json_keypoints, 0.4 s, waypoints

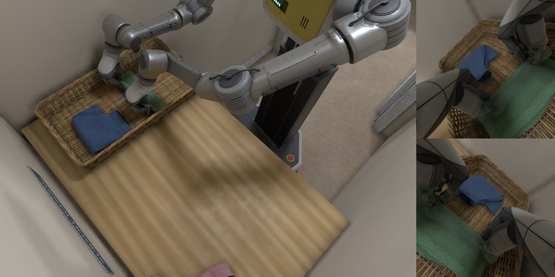R 583 -369 56, -21 -5 -98, 95 23 -21, 0, tips 17 40 135, 24 55 136, 6 55 137, -12 52 131. L 564 -222 57, -21 2 -98, -97 8 21, 1, tips 17 -39 135, 21 -55 135, 9 -56 138, -11 -51 132. Base. Camera 809 440 1089, -31 -34 -89, -80 60 6
{"right": {"points": [607.9, -363.7, 173.6, 573.8, -371.8, 58.4, 592.8, -367.2, 54.2], "thumb": [16.7, 39.8, 135.4], "index": [23.7, 55.4, 136.0], "middle": [5.7, 54.8, 137.4], "ring": [-11.6, 51.5, 131.2]}, "left": {"points": [589.1, -224.4, 173.9, 554.0, -221.2, 58.7, 574.1, -222.8, 54.4], "thumb": [16.5, -38.8, 135.3], "index": [21.1, -55.5, 135.4], "middle": [8.9, -55.7, 137.6], "ring": [-11.4, -51.3, 131.7]}, "base": [0.0, 0.0, 0.000]}

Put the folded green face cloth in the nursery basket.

{"right": {"points": [614.6, -362.2, 158.7, 580.7, -370.5, 43.4, 599.7, -365.9, 39.2], "thumb": [20.7, 70.9, 122.4], "index": [21.0, 38.5, 128.7], "middle": [6.1, 43.0, 130.3]}, "left": {"points": [596.5, -223.5, 159.0, 561.8, -220.5, 43.7, 581.3, -222.1, 39.5], "thumb": [20.0, -69.6, 122.7], "index": [21.3, -41.1, 128.9], "middle": [5.9, -42.8, 131.0], "ring": [-11.4, -51.2, 131.6]}, "base": [0.0, -0.1, 0.000]}
